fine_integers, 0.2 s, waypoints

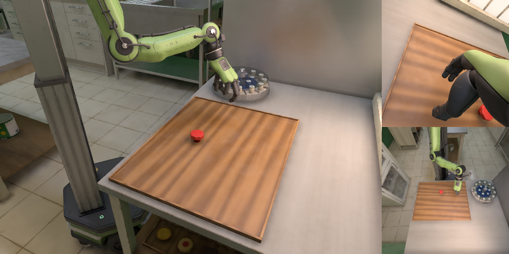R 468 -361 115, 0 20 -98, 36 -91 -19, 63, tips 15 8 124, 24 85 126, 7 86 125, -10 40 66. Base. Camera 7 -1146 568, 32 77 -56, 92 -39 -1
46826,-36112,11499,-28926,-5421,-540,6281,1474,787,12404,2402,8527,12553,670,8608,12541,-983,4023,6621,0,0,0

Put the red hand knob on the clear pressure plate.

41549,-39997,11053,-29810,-991,-329,6259,1481,775,12402,2353,8595,12558,662,8655,12540,-987,4067,6457,1,0,-3
